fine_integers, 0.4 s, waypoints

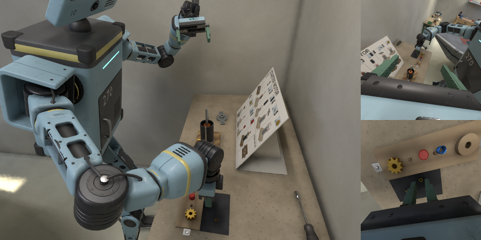R 457 -281 39, 0 0 -100, 14 99 0, 22. L 415 190 439, 8 -92 -39, -100 -9 0, 110. Base. Camera 455 -745 695, -11 81 -57, 99 8 -9
45663,-28139,3898,2185,31326,50,2160,41471,18966,43906,15786,-14405,10407,11000,0,0,0

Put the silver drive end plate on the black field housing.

45669,-28135,3398,1975,31382,-5,2160,47334,18462,35056,20106,-11397,8834,11000,-5,20,-1
